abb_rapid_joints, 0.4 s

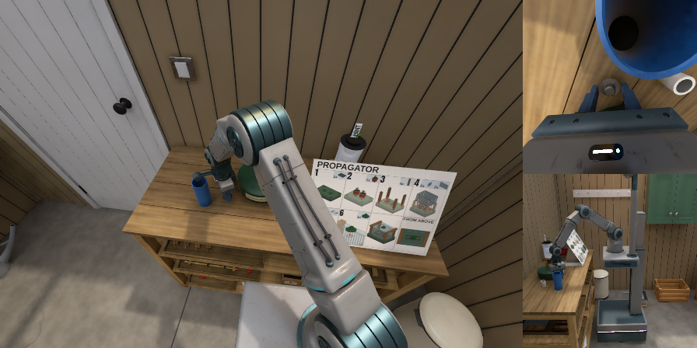R joints -38 50 1 91 -1 39 100, 506 348 838, 1 0 -100, 87 49 1, 42. Torso joints 544. Base. Head 6 49. Camera 2 158 1553, 66 6 -75, 10 -100 0
MoveAbsJ [-37.5,49.9,0.7,91.2,-1.4,38.6,99.6], vmax, fine, tool0;
g_MoveTo 42.3;
Set_torso [543.7];
Set_base [0.0,0.0,0.0];
Set_head [5.7,48.6];

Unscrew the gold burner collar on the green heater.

MoveAbsJ [-36.3,43.2,-1.7,91.2,1.1,45.4,109.2], vmax, fine, tool0;
g_MoveTo 78.3;
Set_head [5.6,48.6];
